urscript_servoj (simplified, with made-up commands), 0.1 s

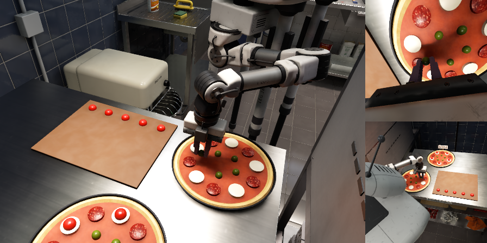R joints -94 104 84 112 75 89 133, 603 271 57, 1 0 -100, -49 87 0, 19. Torso joints 599. Base. Camera 1020 640 614, -52 -58 -63, -76 64 4
servoj([-1.6471, 1.8222, 1.4731, 1.9497, 1.3044, 1.5584, 2.3131])
rq_move(210)
set_torso([0.599])
set_base([0.000, 0.000, 0.0000])

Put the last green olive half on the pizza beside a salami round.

servoj([-1.6756, 1.8047, 1.4930, 1.9323, 1.3280, 1.5572, 2.3631])
rq_move(216)
